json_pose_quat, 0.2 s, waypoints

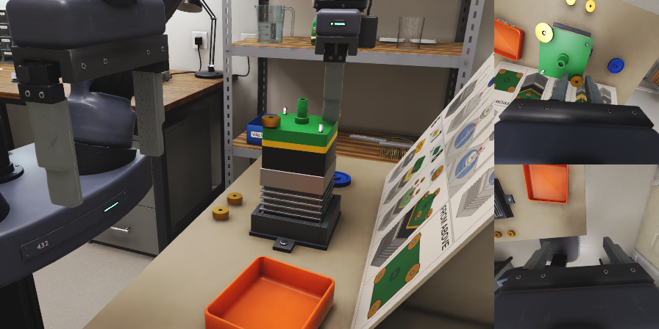R 452 -193 176, 0 0 -100, 10 -99 0, 96. L 538 109 163, 0 0 -100, -27 96 0, 31. Camera 691 -430 301, -42 83 -37, 89 46 0
{"right": {"position": [0.452, -0.193, 0.176], "rotation": [0.000, -0.999, -0.052, 0.000], "gripper": 0.096}, "left": {"position": [0.538, 0.109, 0.163], "rotation": [0.002, 0.135, -0.991, 0.000], "gripper": 0.031}}

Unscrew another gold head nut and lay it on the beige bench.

{"left": {"position": [0.538, 0.110, 0.163], "rotation": [0.002, -0.013, -1.000, 0.000], "gripper": 0.000}}
